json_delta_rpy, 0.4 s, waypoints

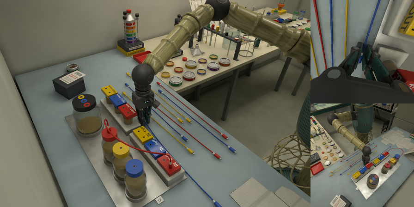R 881 -149 30, 1 -2 -100, 91 42 0, 11. Camera 929 621 737, -10 -77 -63, -99 12 1

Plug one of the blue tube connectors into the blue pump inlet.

{"arm": {"position": {"x": -14.3, "y": 14.4, "z": 38.8}, "rotation": {"roll": -4.3, "pitch": -7.5, "yaw": -25.6}, "grip": 0.00}}
